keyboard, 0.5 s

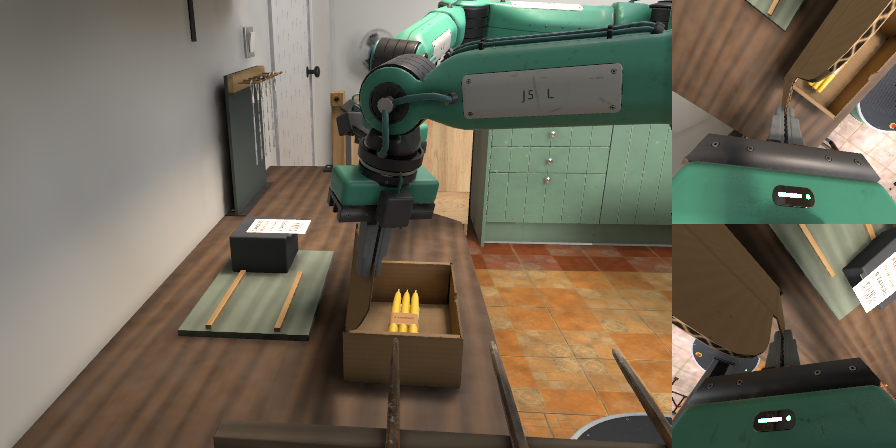R 77 269 918, -9 99 6, -76 -11 64, 2. L 33 273 618, -15 97 18, 94 9 32, 2. Base. Camera 464, -1 34 94, 100 2 0

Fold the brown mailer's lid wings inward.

R> d19 f6 s13 k3 e20 j5 L> d23 f5 w7 i3 q20 j4
